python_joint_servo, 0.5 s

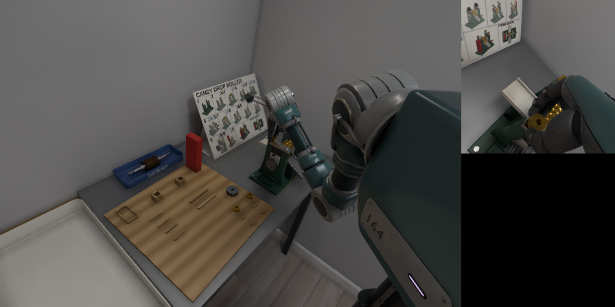R joints -19 12 78 118 -7 -101 49, 30 -610 197, 1 -1 -100, -57 -82 0, 17, tips 15 32 124, 24 60 124, 6 66 126, -10 43 56, -22 42 51. Torso joints 846. Base. Camera 351 146 703, -18 -78 -60, -98 14 11
arm.servo_j([-0.326, 0.214, 1.367, 2.053, -0.128, -1.755, 0.851])
arm.gripper.move(0.017)
arm.move_thumb(0.015, 0.032, 0.124)
arm.move_index(0.024, 0.060, 0.124)
arm.move_middle(0.006, 0.066, 0.126)
arm.move_ring(-0.010, 0.043, 0.056)
arm.move_little(-0.022, 0.042, 0.051)
torso.move(0.846)
base.move(0.000, 0.000, 0.000)

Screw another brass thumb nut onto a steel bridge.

arm.servo_j([-0.328, 0.210, 1.372, 2.058, -0.125, -1.756, 0.848])
arm.gripper.move(0.019)
arm.move_thumb(0.015, 0.031, 0.124)
arm.move_index(0.024, 0.062, 0.125)
arm.move_middle(0.006, 0.067, 0.126)
arm.move_ring(-0.010, 0.043, 0.055)
arm.move_little(-0.021, 0.041, 0.051)
